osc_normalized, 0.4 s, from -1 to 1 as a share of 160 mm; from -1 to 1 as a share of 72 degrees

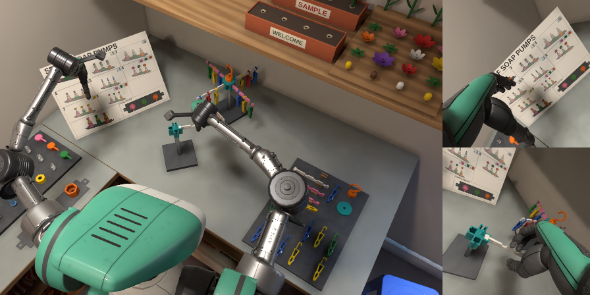R 611 107 205, 4 7 -100, 90 43 7, 20, tips 15 29 125, 24 64 125, 6 64 125, -10 41 66, -22 40 59. L 575 499 295, 1 -1 -100, -77 -64 0, 96, tips 15 12 123, 21 -106 124, 4 -106 125, -13 -107 122, -28 -104 102. Base. Camera -103 -246 1181, 54 20 -82, 35 -94 0

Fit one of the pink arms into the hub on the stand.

[0.015, -0.662, -0.213, 0.049, 0.014, -0.156, 0.58, 0.000, 0.000, 0.000, 0.000, 0.000, 0.000, 0.000, 0.000, 0.000, 0.000, 0.000, 0.000, 0.000, 0.000, 0.000, 0.000, 0.000, 0.000, 0.000, 0.000, 0.000, -1.00, 0.000, 0.000, 0.000, 0.000, 0.000, 0.000, 0.000, 0.000, 0.000, 0.000, 0.000, 0.000, 0.000, 0.000, 0.000, 0.000, 0.000, 0.000]
